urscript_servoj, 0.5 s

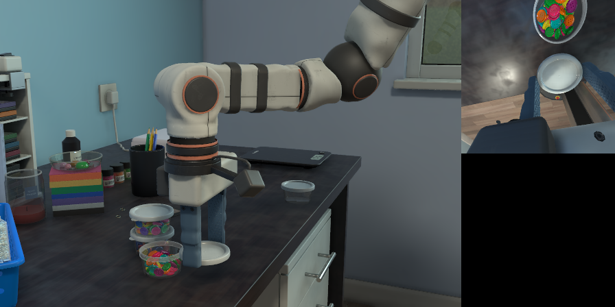R joints 4 29 88 -152 92 -135, 376 -255 806, 0 0 -100, -72 -69 0, 68. Torso joints 840. Camera 592 328 1074, -41 -89 -21, -91 42 0
servoj([0.0661, 0.4993, 1.5380, -2.6471, 1.6034, -2.3496])
rq_move(76)
set_torso([0.840])

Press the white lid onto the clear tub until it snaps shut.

servoj([0.2503, 0.5790, 1.2331, -2.5831, 1.5368, -2.3054])
rq_move(91)
